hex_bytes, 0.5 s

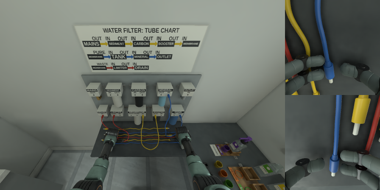R 321 855 349, 21 98 7, -11 -5 99, 22, tips 0 -20 130, 12 19 130, -12 19 131. L -252 859 335, -20 98 7, -10 5 -99, 22, tips 0 20 129, 12 -19 131, -12 -19 130. Base. Head 0 41. Camera 861, 0 66 75, 100 0 0

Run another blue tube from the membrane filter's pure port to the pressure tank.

8107DF841800800800D3D800800800800800800800800800822878824800800800D42800800800800815808800800800800800800800800
